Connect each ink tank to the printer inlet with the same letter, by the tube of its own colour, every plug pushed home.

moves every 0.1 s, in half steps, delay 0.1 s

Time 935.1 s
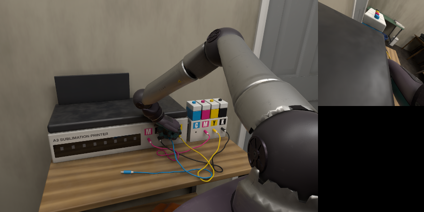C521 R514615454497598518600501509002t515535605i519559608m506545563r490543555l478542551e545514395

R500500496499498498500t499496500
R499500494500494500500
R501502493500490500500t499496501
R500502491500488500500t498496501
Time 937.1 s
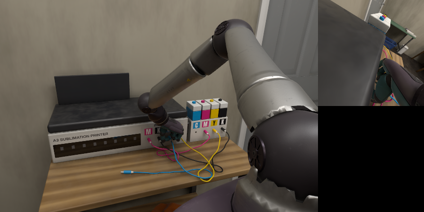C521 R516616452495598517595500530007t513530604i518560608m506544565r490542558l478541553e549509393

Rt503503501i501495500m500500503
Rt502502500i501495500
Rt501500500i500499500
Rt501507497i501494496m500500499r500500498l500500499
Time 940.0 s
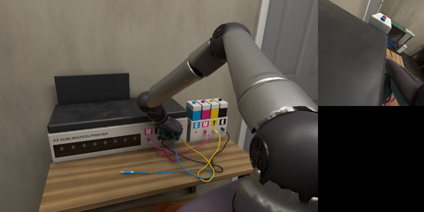C521 R515616454495598517596500527000t513536605i519555609m506545563r490543556l478542551e547511394

R485496513500506500500
R486496512500506500500
R487498510500506500500
R488498507
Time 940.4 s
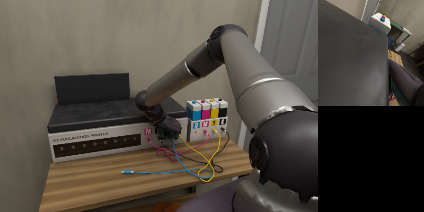C521 R515615455496598517597500523000t514536605i519556609m506545563r490543556l478542551e546512395

hold
hold
R496500500t504512494i503486492
R503500494500500500500t502504498i501495497e510504501
Rt500499500i500501500e510504501
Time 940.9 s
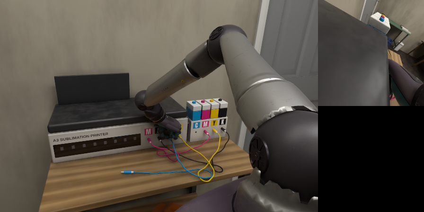C521 R514615455496598518598500521000t514536605i518556609m506545563r490543556l478542551e545512395

R503500494t500496501i500503500
Rt499494502i499504500
R502498495t502493501i499507499m500499505r500500503l501499504
R502486492t503493501i499505499m500498507r500499504l500499503
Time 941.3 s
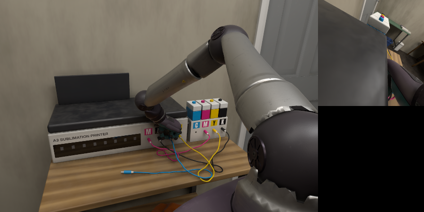C521 R515615454496598518598500521004t514534605i518559609m506545563r490543556l478542551e547512395

R501470486t504491501i500504499m500498508r500498507l501498506
R503448473500496500500t503491501i500502500m500500506l500500503
R501436461500490500500t502495501r500500503l500500503
R491446452500478500500t500503500m500500502r500500502l500500502
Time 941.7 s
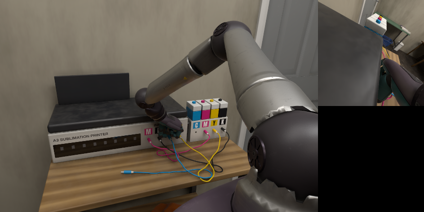C521 R515611452496598518598500522014t518525606i518565608m506543572r490541563l478540557e548509393

R477468451500466500500t499506499r500500502l501499502
R466490453500458500500t499505500m500500501
R463498455500454500500r500500501
R461500456501454502500l500500501
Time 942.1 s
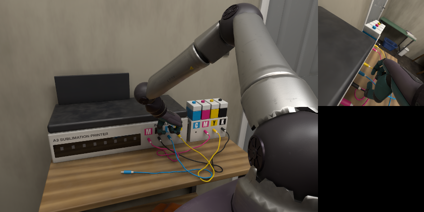C521 R512605445493598517593500538011t518528606i518565608m507543574r490541565l479539559e551500389

R461500456501454502500
R461500456501454502500r500500501
R461500456501454502500
R461500456501454502500
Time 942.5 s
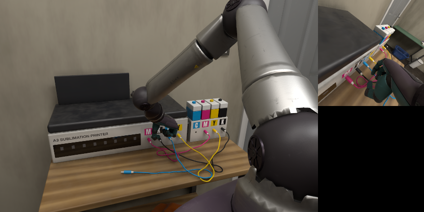C521 R505605437489598515579500561010t517529607i518565608m506544574r490541566l479539560e551495387

R463502455500454500500
R461500456500454500500
R461500456501454502500e508490493
R461500456501454502500e510492494
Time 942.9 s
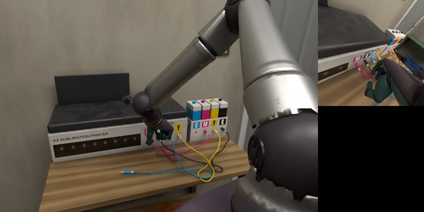C521 R498605430485598511560500580010t517529607i518565608m506544574r490541566l479539560e551492385

R461500456501454502500
R461500456501454502500
R461502456501452502500
R461504456499452503500
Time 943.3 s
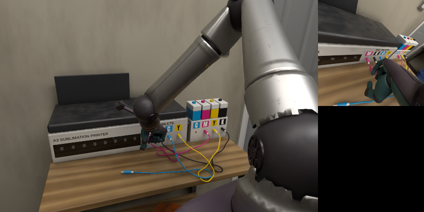C521 R491606423482598507536500593010t517529607i518565608m506544574r490541566l479539560e552491384

R460512454499454503500
R461530456499462503500
R464550456500472500500e488546532
R474556466500484500500
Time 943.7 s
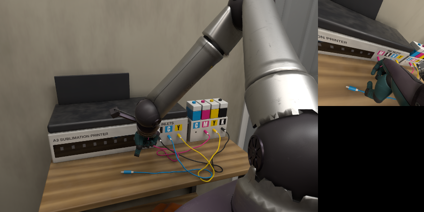C521 R484608415480598502510500599010t517529607i518565608m506544574r490541566l479539560e552491384

R484548477500492500500
R493528488
R499512494
R501502497
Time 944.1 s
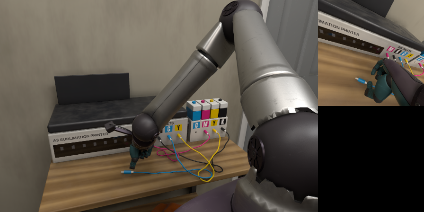C521 R480616410480598500503500600010t517529607i518565608m506544574r490541566l479539560e550499389

hold
hold
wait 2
R492514498501496502500
R485528497501494502500
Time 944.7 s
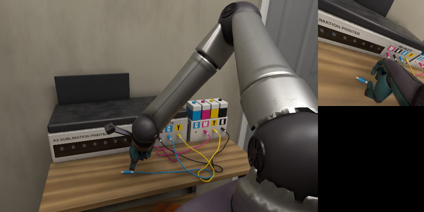C521 R480616410480598500503500600010t517529607i518565608m506544574r490541566l479539560e550500389

R480538497501494502500
R483540498500494500500
R489536497
R496532498t500505500i500495500
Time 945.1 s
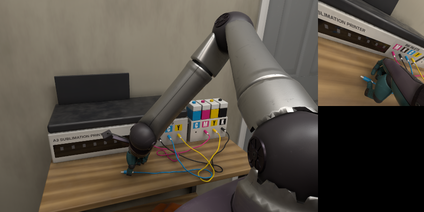C521 R477623410479598500499500600010t517529607i518565608m506544574r490541566l479539560e547505392

R500520500
R502512499i501495500
Ri501495500
Ri501495500
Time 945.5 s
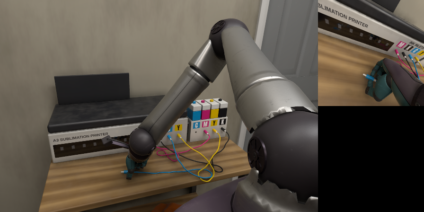C521 R477626410479598499499500600003t517534607i518560608m507544574r490541566l479539560e546509393

Rt500502500i500495500
Rt500501498i500497498r500500499l500500499
Rt501508495i501492494m500500497r500500497l500500497
Rt502515491i503486490l501500497
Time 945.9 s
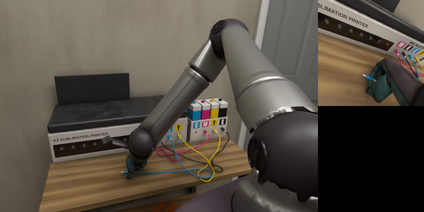C521 R477626410479598499499500600001t517534606i518557608m507544574r490541566l478539559e546509393

Rt502515491i503486491m500500497r500500497
Rt502516491i503485491m500500497r500500497l501501497
Rm500500497r500500497
Rm500500497r500500497l500500498
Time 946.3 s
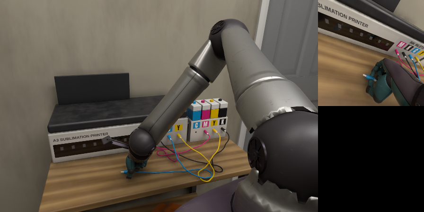C521 R477626410479598499499500600000t517536605i519556607m507544570r490541562l479540555e546509393

Rm500500497r500500497l500500498
hold
R502488499m500500497r500501497l500501498
R502466499e510476490
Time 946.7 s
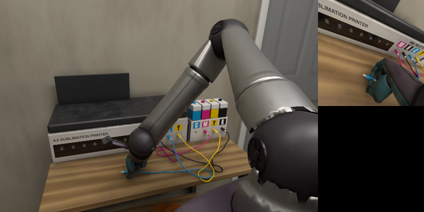C521 R477626410479598499499500600000t517536605i519556607m507544566r490540558l479540553e546509393

R509436504500504500500
R523408512500508500500m500501498r499501499l500501499
R545400527500516500500
R569412541500526500500e549418449
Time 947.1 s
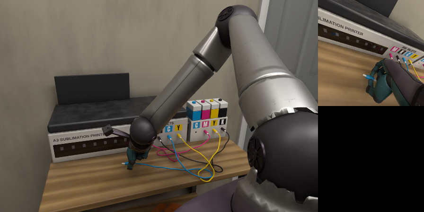C521 R479616411479598500501500600000t517536605i519556607m507544563r490542556l478541551e548501390

R589432555500534500500e555438455
R602452562500540500500e553454463
R606466562500542500500e545466470
R604478558500546500500e537478477
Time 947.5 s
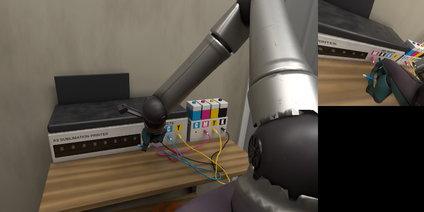C521 R493604421479598504521500598000t517536605i519556607m507545563r490542556l478542551e557489382

R602486555500546500500e531488485
R598492550499548498500e525496491
R594498548501546497500
R589504544499548498500
